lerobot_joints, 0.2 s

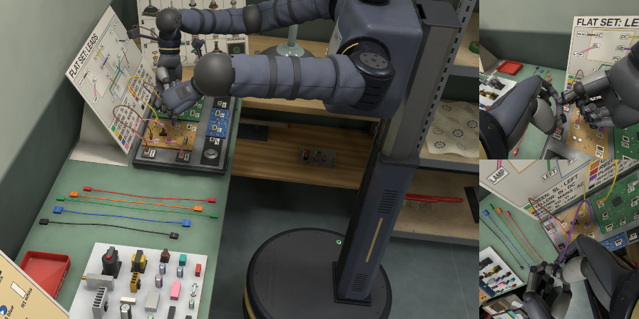R joints 57 21 -53 81 74 -91 116, 549 -2 982, -28 83 -49, 25 -43 -87, 0, tips 15 34 124, 16 54 126, 7 44 74, -10 40 66, -21 39 59. L joints 97 18 -121 111 -141 73 -21, 543 9 969, 27 -42 -87, -80 -59 3, 2, tips 18 -34 106, 18 -57 108, 6 -45 63, -10 -43 56, -22 -41 51. Torso joints 756. Base. Camera 308 1279 1899, 1 -76 -65, -99 -8 7
{"right_j1.pos": 56.9, "right_j2.pos": 20.6, "right_j3.pos": -52.8, "right_j4.pos": 81.4, "right_j5.pos": 74.0, "right_j6.pos": -91.4, "right_j7.pos": 115.7, "right_grip.pos": 0, "right_thumb_x.pos": 15.0, "right_thumb_y.pos": 33.7, "right_thumb_z.pos": 124.5, "right_index_x.pos": 16.5, "right_index_y.pos": 53.6, "right_index_z.pos": 126.2, "right_middle_x.pos": 6.5, "right_middle_y.pos": 43.6, "right_middle_z.pos": 73.9, "right_ring_x.pos": -9.9, "right_ring_y.pos": 39.9, "right_ring_z.pos": 65.9, "right_little_x.pos": -21.1, "right_little_y.pos": 39.2, "right_little_z.pos": 59.4, "left_j1.pos": 97.1, "left_j2.pos": 17.7, "left_j3.pos": -120.8, "left_j4.pos": 110.9, "left_j5.pos": -141.2, "left_j6.pos": 72.6, "left_j7.pos": -20.9, "left_grip.pos": 2, "left_thumb_x.pos": 17.8, "left_thumb_y.pos": -34.5, "left_thumb_z.pos": 106.1, "left_index_x.pos": 18.4, "left_index_y.pos": -57.4, "left_index_z.pos": 107.7, "left_middle_x.pos": 6.4, "left_middle_y.pos": -44.8, "left_middle_z.pos": 63.0, "left_ring_x.pos": -10.2, "left_ring_y.pos": -43.4, "left_ring_z.pos": 55.6, "left_little_x.pos": -22.0, "left_little_y.pos": -41.4, "left_little_z.pos": 50.9, "t1.pos": 755.7, "forward.pos": 0.0, "left.pos": 0.0, "turn_left.pos": 0.0}

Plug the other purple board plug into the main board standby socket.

{"right_j1.pos": 56.9, "right_j2.pos": 20.6, "right_j3.pos": -52.8, "right_j4.pos": 81.5, "right_j5.pos": 74.1, "right_j6.pos": -91.4, "right_j7.pos": 115.7, "right_grip.pos": 0, "right_thumb_x.pos": 16.0, "right_thumb_y.pos": 46.7, "right_thumb_z.pos": 120.5, "right_index_x.pos": 17.5, "right_index_y.pos": 44.6, "right_index_z.pos": 122.2, "right_middle_x.pos": 6.5, "right_middle_y.pos": 43.6, "right_middle_z.pos": 70.9, "right_ring_x.pos": -9.9, "right_ring_y.pos": 39.9, "right_ring_z.pos": 62.9, "right_little_x.pos": -21.1, "right_little_y.pos": 39.2, "right_little_z.pos": 56.4, "left_j1.pos": 97.1, "left_j2.pos": 17.7, "left_j3.pos": -120.7, "left_j4.pos": 110.9, "left_j5.pos": -141.2, "left_j6.pos": 72.6, "left_j7.pos": -20.9, "left_grip.pos": 2, "left_thumb_x.pos": 17.8, "left_thumb_y.pos": -33.5, "left_thumb_z.pos": 106.1, "left_index_x.pos": 18.4, "left_index_y.pos": -58.4, "left_index_z.pos": 107.7, "left_middle_x.pos": 6.4, "left_middle_y.pos": -44.9, "left_middle_z.pos": 62.9, "left_ring_x.pos": -10.3, "left_ring_y.pos": -43.7, "left_ring_z.pos": 55.4, "left_little_x.pos": -21.4, "left_little_y.pos": -41.0, "left_little_z.pos": 51.3, "t1.pos": 755.7, "forward.pos": 0.0, "left.pos": 0.0, "turn_left.pos": 0.0}
